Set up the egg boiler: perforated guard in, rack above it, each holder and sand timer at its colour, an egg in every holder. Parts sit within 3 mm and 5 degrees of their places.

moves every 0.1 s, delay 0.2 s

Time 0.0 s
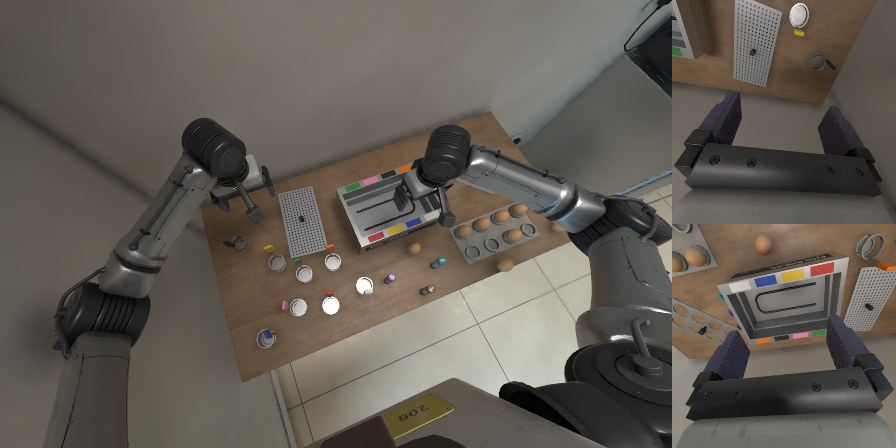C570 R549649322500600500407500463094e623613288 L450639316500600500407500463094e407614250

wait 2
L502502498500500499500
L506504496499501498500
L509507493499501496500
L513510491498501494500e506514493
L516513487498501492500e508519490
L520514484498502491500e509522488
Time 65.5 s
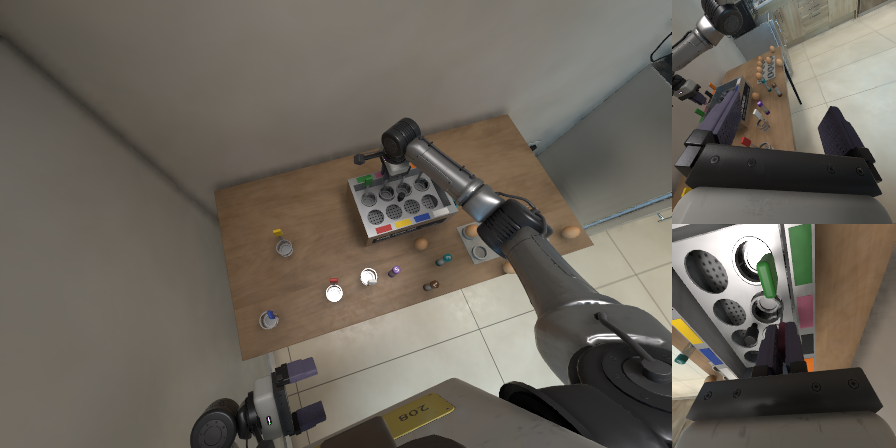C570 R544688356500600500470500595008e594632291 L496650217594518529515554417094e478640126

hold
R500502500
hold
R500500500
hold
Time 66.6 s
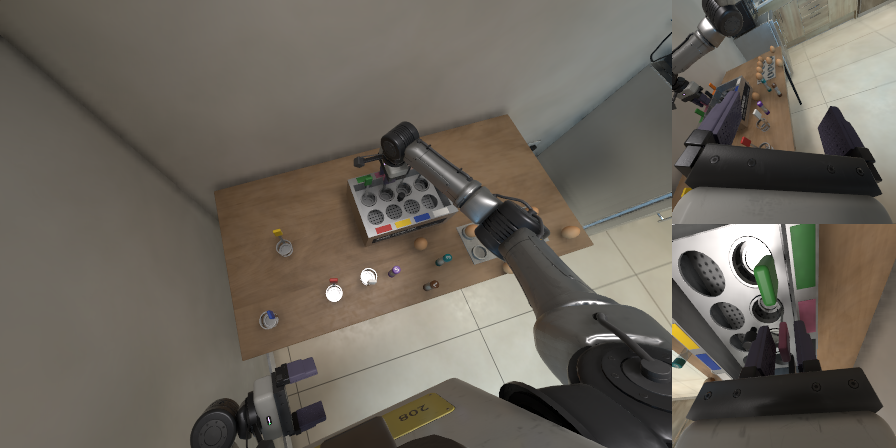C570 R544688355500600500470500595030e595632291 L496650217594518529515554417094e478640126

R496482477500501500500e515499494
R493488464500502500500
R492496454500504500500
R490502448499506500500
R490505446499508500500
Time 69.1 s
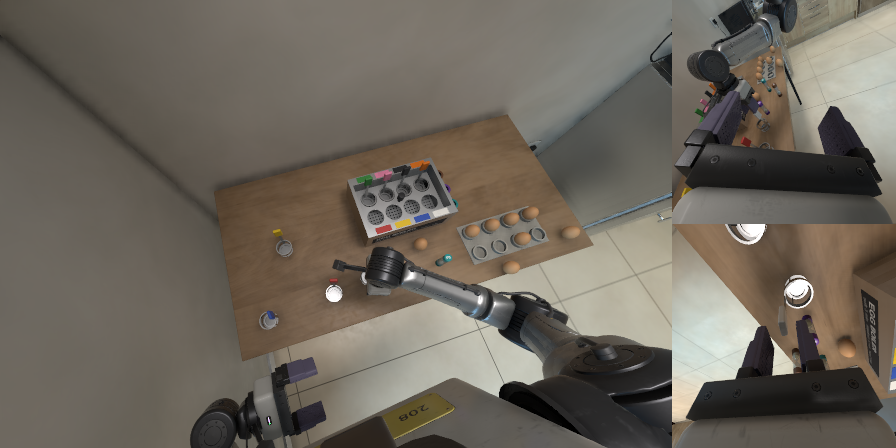C570 R530694274500600500502500600030e606653243 L496650217594518529515554417094e478640126

R500515500
R501508501
hold
hold
R500500500500500500470
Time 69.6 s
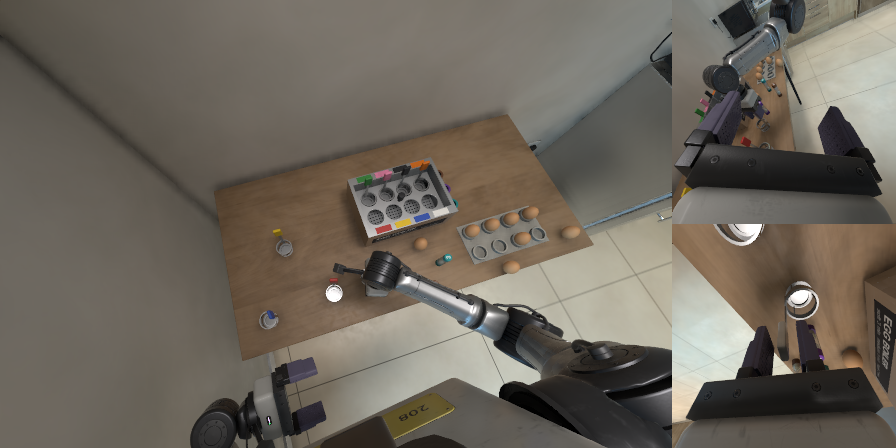C570 R530702274500600500501500600030e604655239 L496650217594518529515554417094e478640126

R500500500
hold
hold
hold
hold
hold
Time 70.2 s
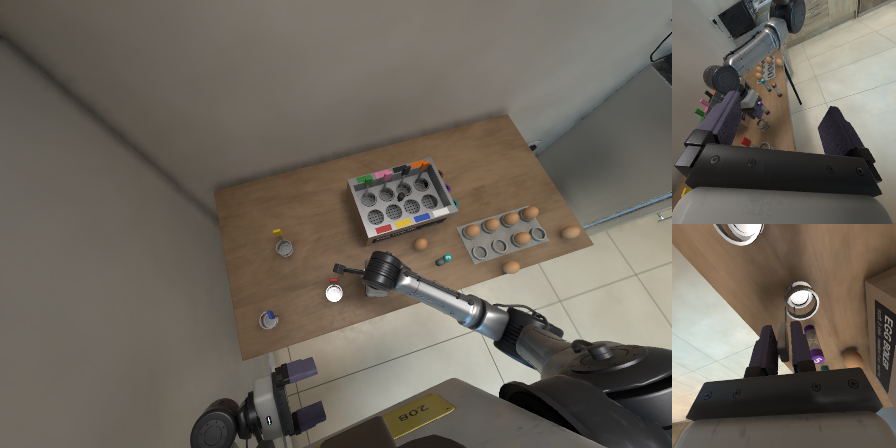C570 R530702274500600500501500600010e604655239 L496650217594518529515554417094e478640126

hold
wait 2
R500490500
R501479501
R504466505
R508459510
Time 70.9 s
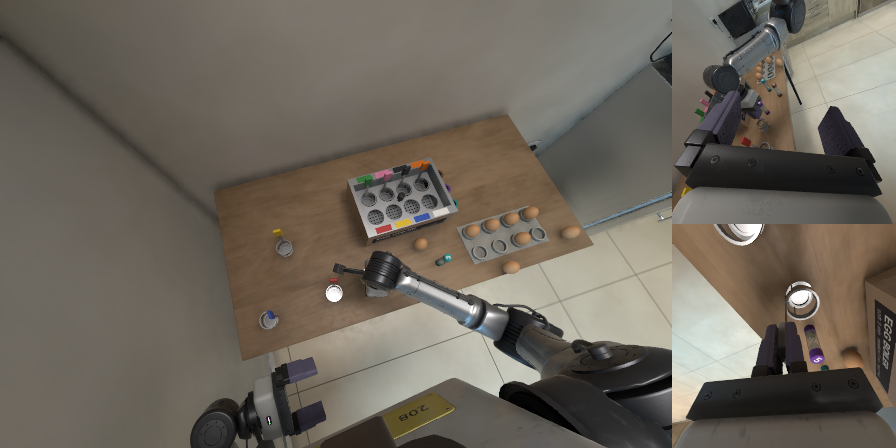C570 R530699274500600500501500600008e604654240 L496650217594518529515554417094e478640126

R514456516500499500500e509492518
R520457522500498500500e513489523
R526462530500497500500e518486525
R530468534500495500500e520483525
R533474537500494499500e523480524
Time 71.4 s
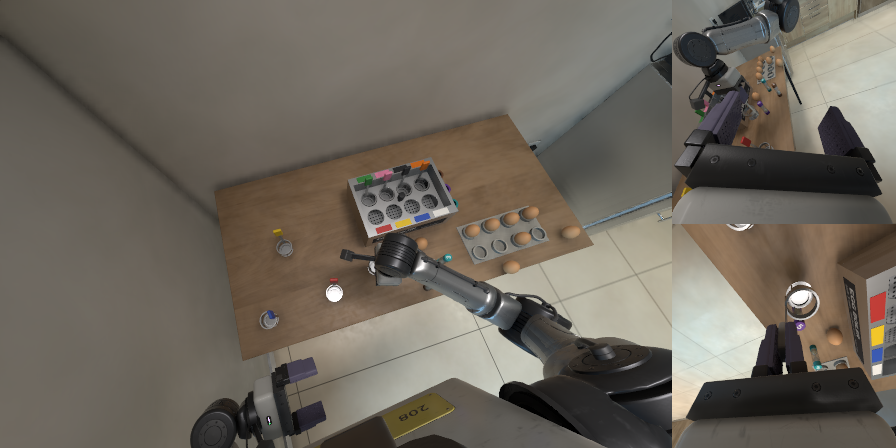C570 R537678282499600500499500600008e610650249 L496650217594518529515554417094e478640126

R535479539500493499500e525477522
R536484541500493500500e525476520
R536487541500492500500e530469522
R536490541500492500500e531464524
R537492542500493500500e527466520
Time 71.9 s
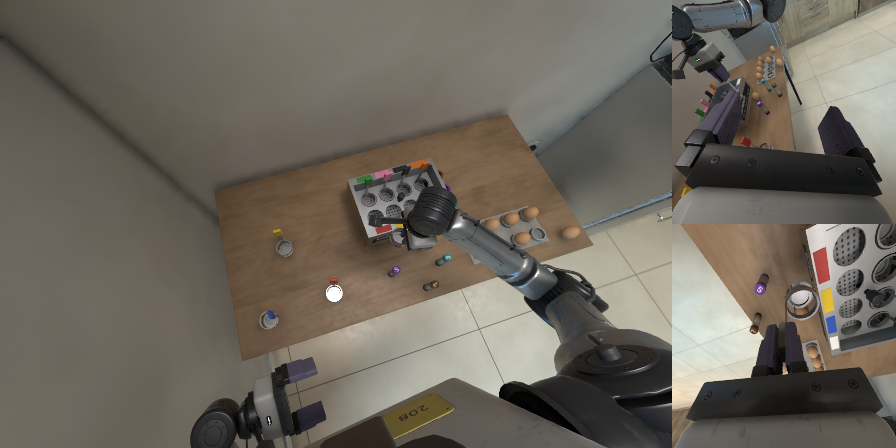C570 R554667302500600500488500599008e623638260 L496650217594518529515554417094e478640126

R538496542500493500500
R537499541500493500500
R536505540501493500500
R534512539501495500500
R527522531500497499500
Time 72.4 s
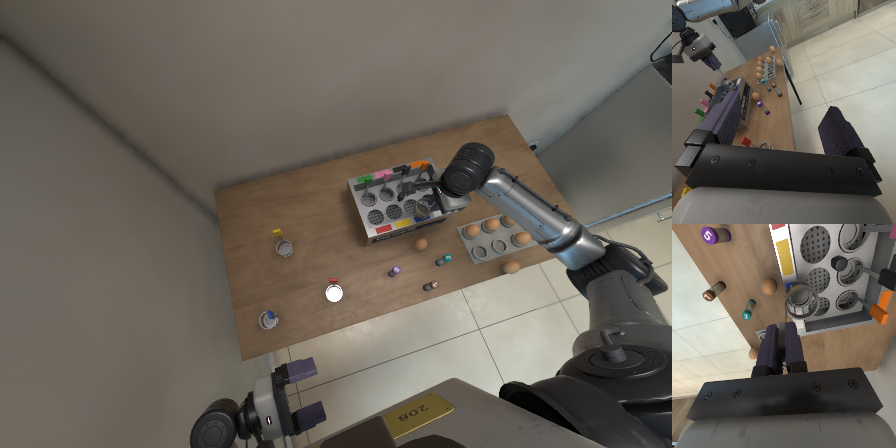C570 R573664323500600500474500597008e633624268 L496650217594518529515554417094e478640126

R519528522
R510528511
R504524504
R501514500
hold
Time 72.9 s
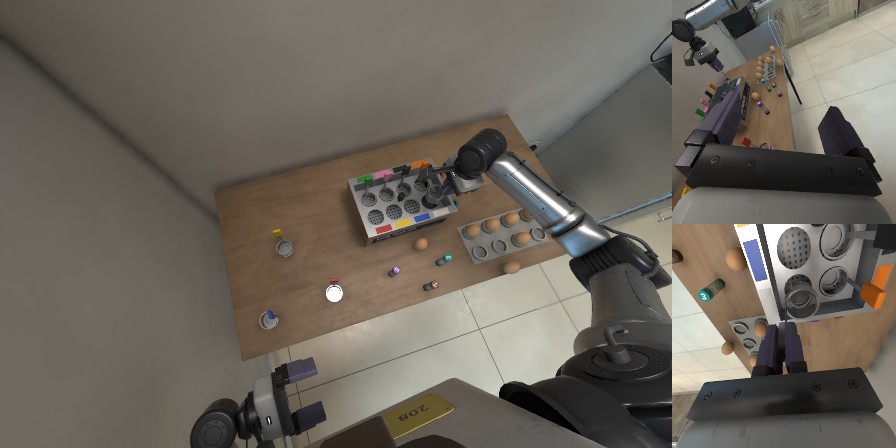C570 R584675336500600500471500596008e631625269 L496650217594518529515554417094e478640126

hold
R500500500500499500500
hold
hold
R499508499500501501500
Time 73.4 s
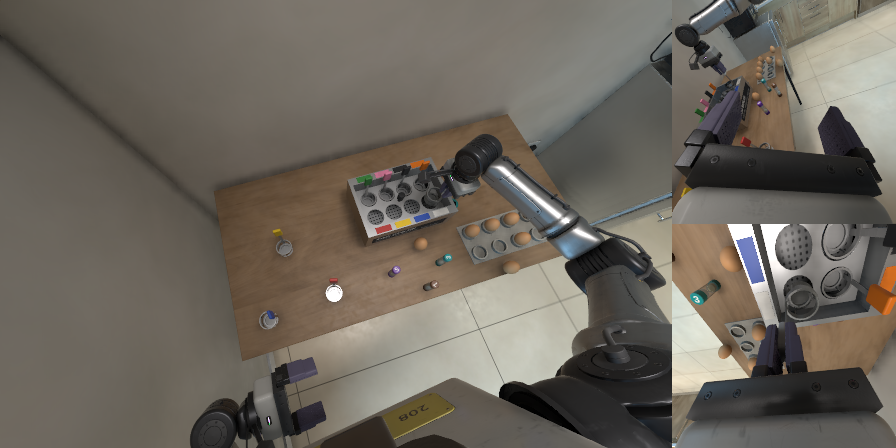C570 R584678336500600500470500595008e631626269 L496650217594518529515554417094e478640126

R499517499
R499522499
R500520500
R500516500
R500512500
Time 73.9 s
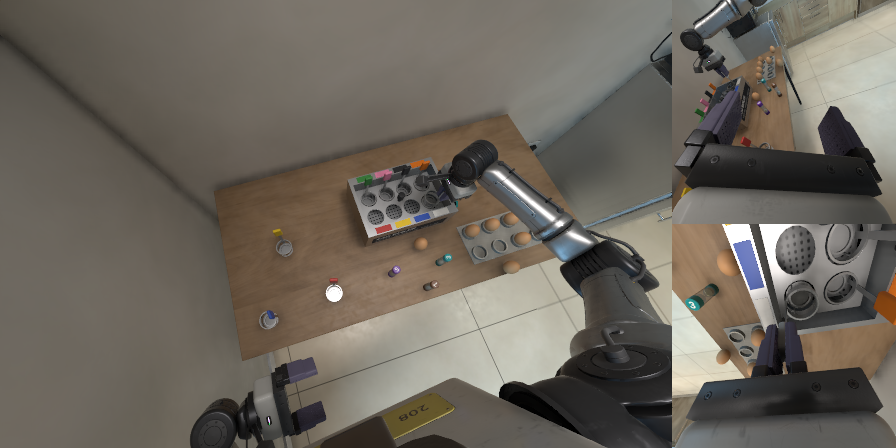C570 R584684335499600500471500596008e629629268 L496650217594518529515554417094e478640126

R500509500
R501508501500500500513
hold
R500501500
hold
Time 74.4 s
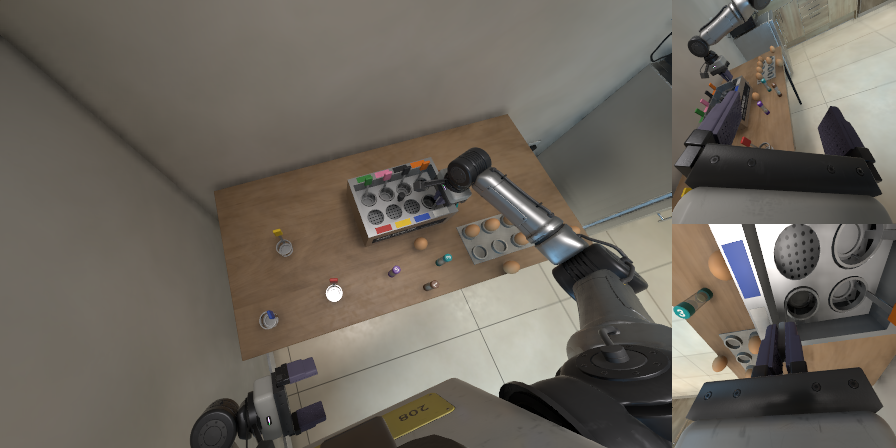C570 R584690336499600500471500596008e627630267 L496650217594518529515554417094e478640126

hold
hold
hold
hold
hold
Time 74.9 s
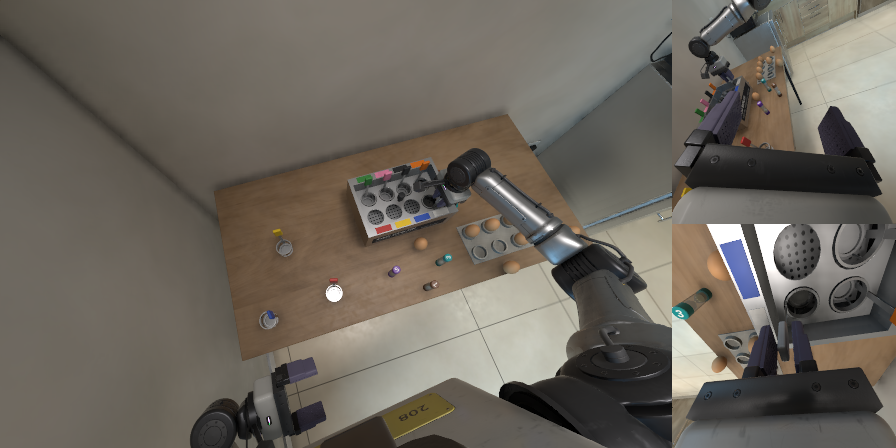C570 R584690336499600500471500596021e627630267 L496650217594518529515554417094e478640126

hold
hold
hold
R500489500500500500509
R499478500
R495473500
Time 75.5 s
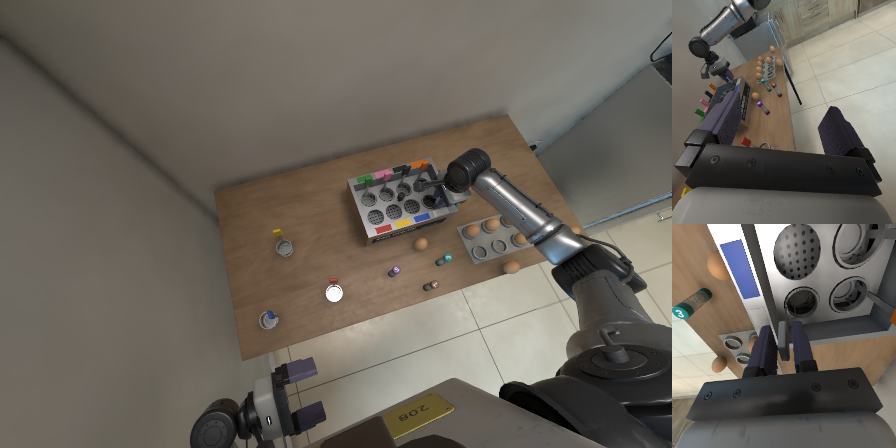C570 R584689335499600500471500596021e628630267 L496650217594518529515554417094e478640126

R489476498
R475482495
R463488493
R453494492e477513510
R448498491e472515511
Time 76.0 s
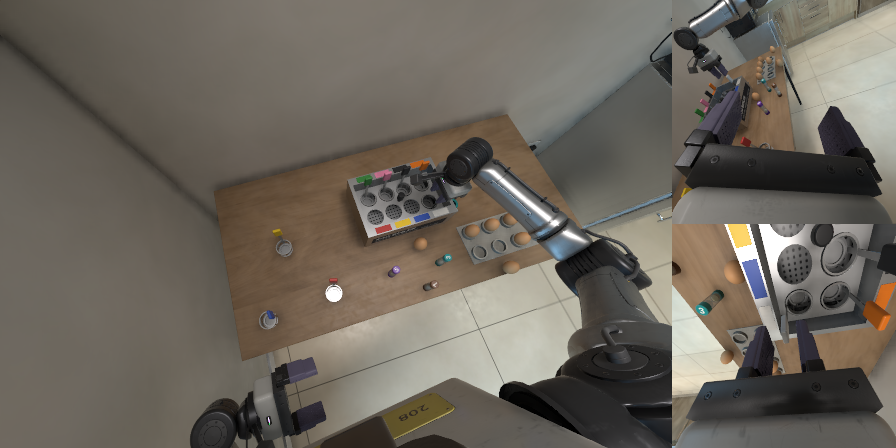C570 R575678334499600500471500596030e626630270 L496650217594518529515554417094e478640126

R446502490
R446505490
R447506490
R447506490
R447506490
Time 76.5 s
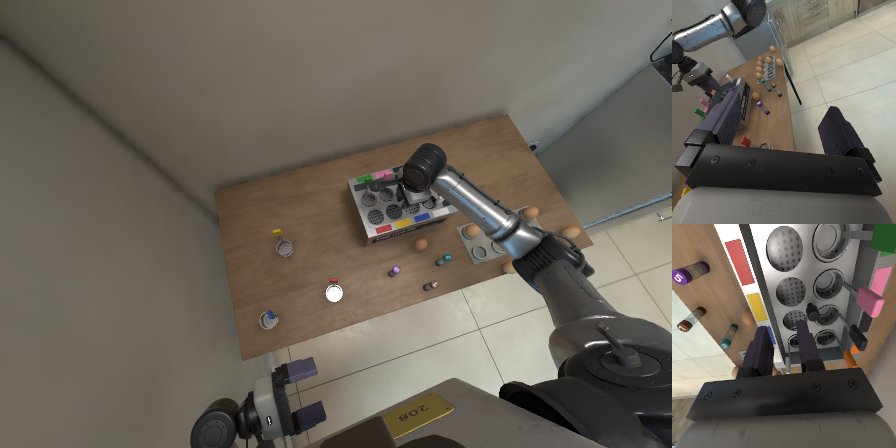C570 R548679329500600500471500596030e609639275 L496650217594518529515554417094e478640126

R447506490500501500500
R447506490e459509507
R447506490
R447506491
R447507490
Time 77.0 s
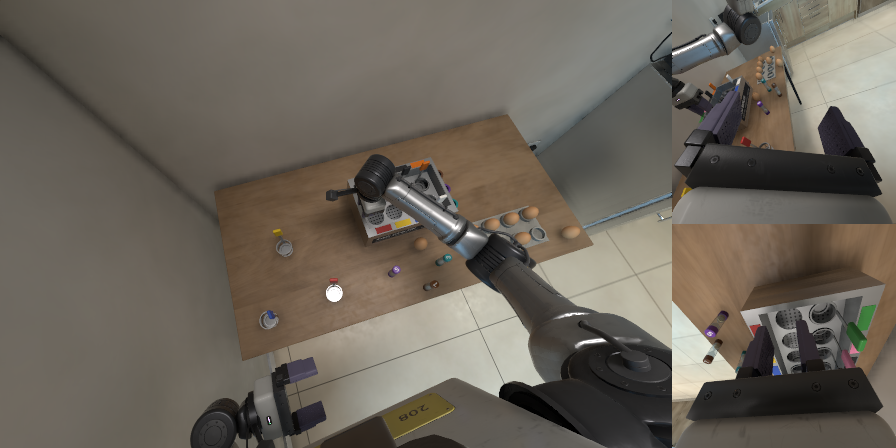C570 R520682323500600500472500596030e587645278 L496650217594518529515554417094e478640126

R447506490
R447506490
R447506490e455498502
R447506490e455495502
R447506491e454493500
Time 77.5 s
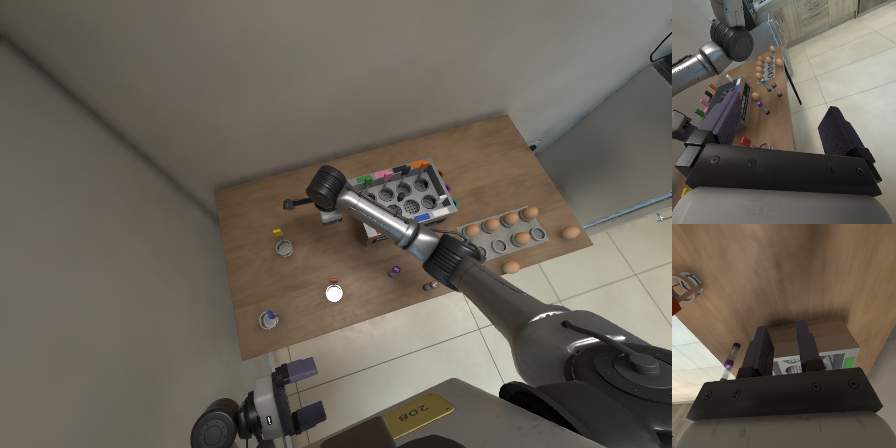C570 R492686318500600499472501596030e563647278 L496650217594518529515554417094e478640126

R447506490e452491498
R449506490e454489497
R453505491
R463504493
R473502495
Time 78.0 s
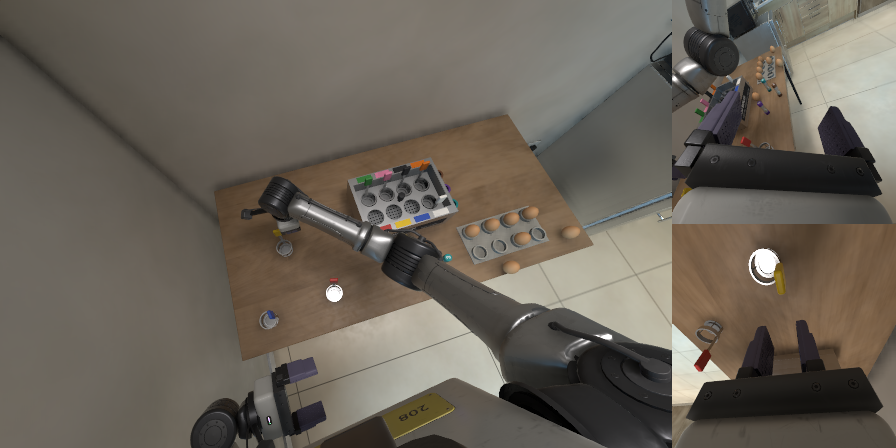C570 R466689313500600499472501596030e539641277 L496650217594518529515554417094e478640126

R486501498
R495500499
hold
R500500500
R500502500
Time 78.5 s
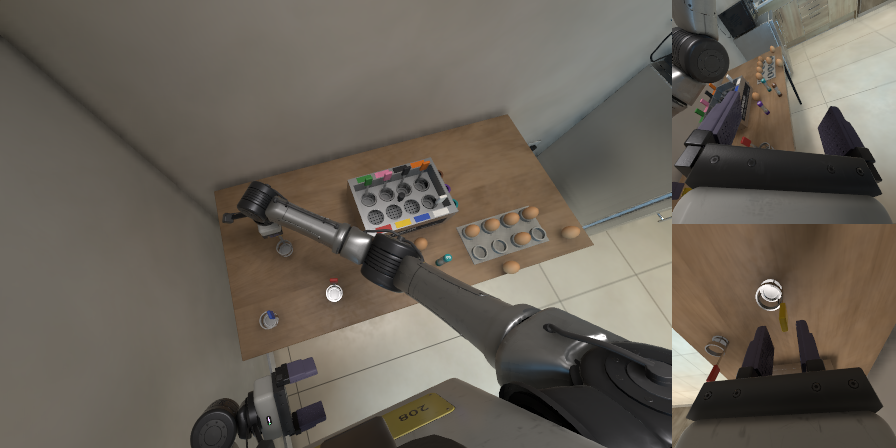C570 R458689312500600500472500596030e532639276 L496650217594518529515554417094e478640126

R500508500
R500516499500501500500
R500522499
R500523499
R501520500
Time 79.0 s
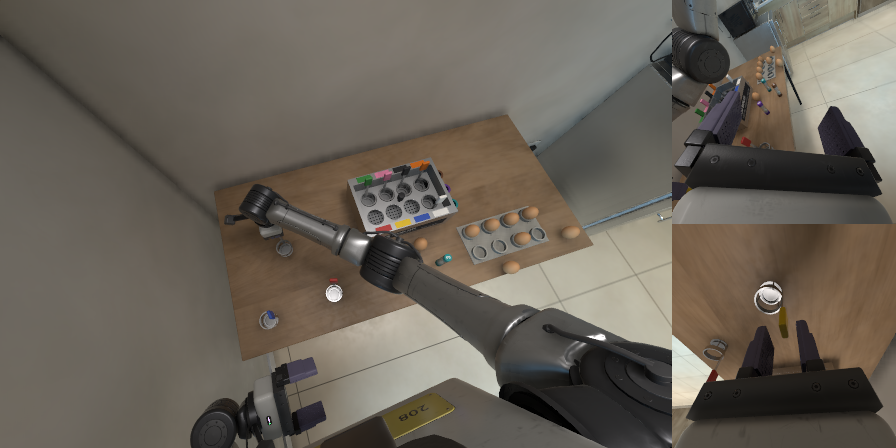C570 R458695311500600500472500596030e531639275 L496650217594518529515554417094e478640126

R501515500
R500508500
hold
hold
R500500501501500500470
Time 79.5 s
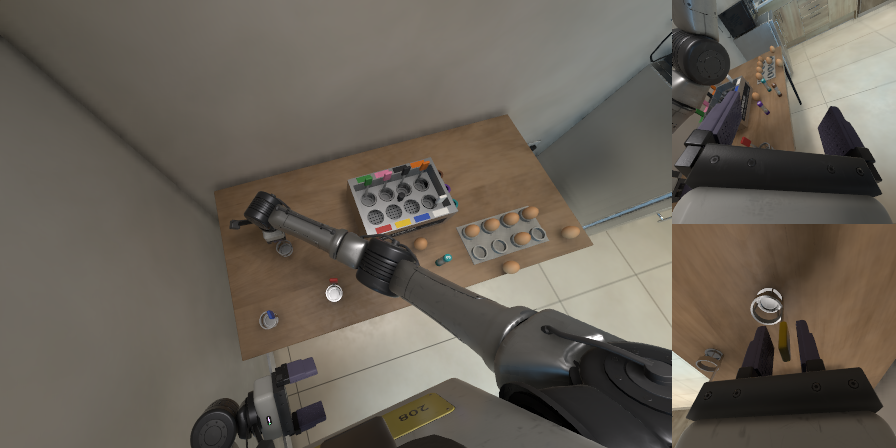C570 R458702311500600500472500596030e529639274 L496650217594518529515554417094e478640126

hold
hold
hold
hold
hold
hold
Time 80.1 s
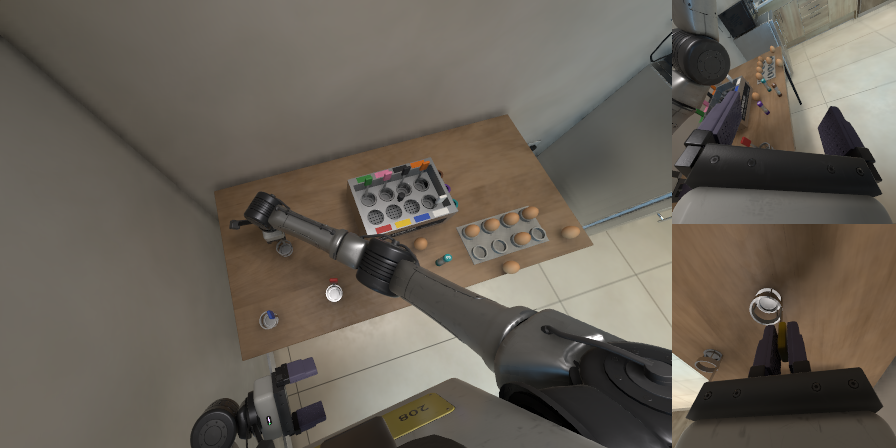C570 R458702312500600500472500596009e529639274 L496650217594518529515554417094e478640126

hold
R501490500
R502478500
R507466501e516503508
R514460502500498500500e521503511
R524457504500491500500e529504513
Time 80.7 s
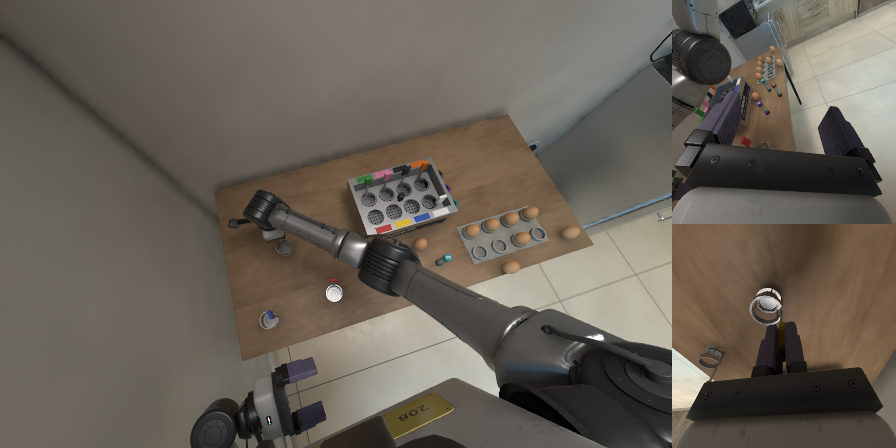C570 R459696312499600501472499596008e533640275 L496650217594518529515554417094e478640126

R533460505499484500500e535504515
R540467506499473499500e542501520
R543473507500462499500
R542480507500456499500
R541485506499454499500
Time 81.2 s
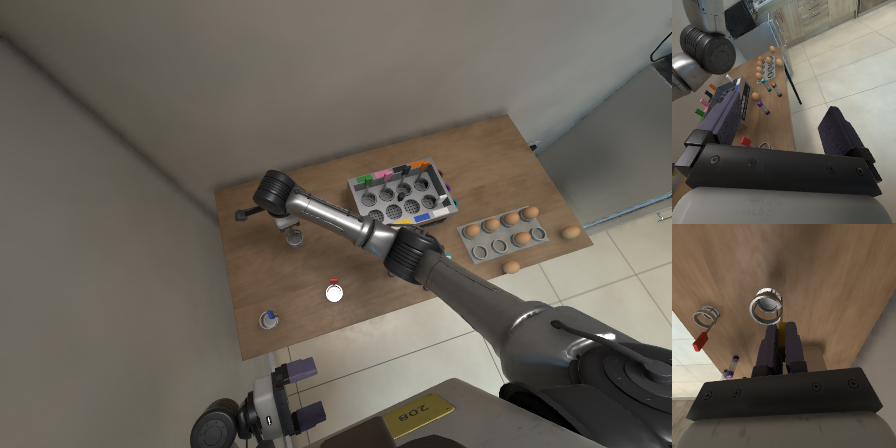C570 R474676314499600501446499584008e552641284 L496650217594518529515554417094e478640126

R540489506499453499500
R539490506499453500500
R539492506499453500500e544481518
R539494506500454500500
R539495507500454500500
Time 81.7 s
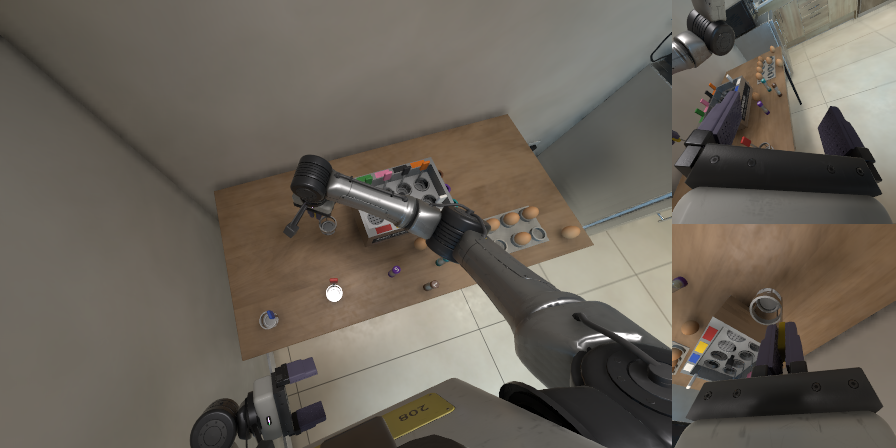C570 R495669317499600500401499517008e575634293 L496650217594518529515554417094e478640126

R538496506500454499500
R538496506500454499500
R539497506500454500500
R539498505499453500500
R539498505500453500500
